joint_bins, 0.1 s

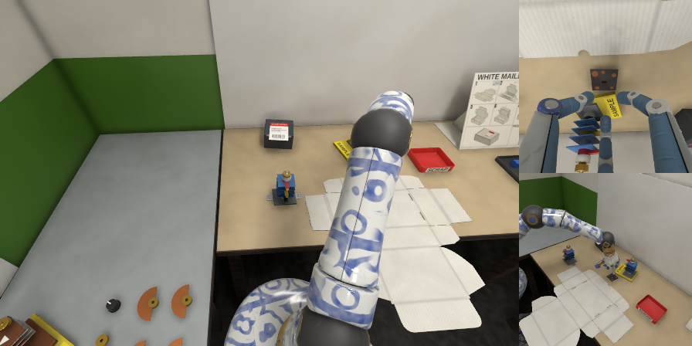R joints 33 49 -17 67 27 54 -103, 565 -405 85, 29 -6 -96, 66 73 15, 39, tips 0 -28 147, 24 14 146, -24 14 146. Torso joints 487. Base. Head -15 47. Camera 17 130 691, 66 -17 -73, -26 -97 0

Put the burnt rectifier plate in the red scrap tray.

128 129 128 127 128 128 128 76 128 126 128 130 128 128 127 129 128 128 128 128 128 128 128
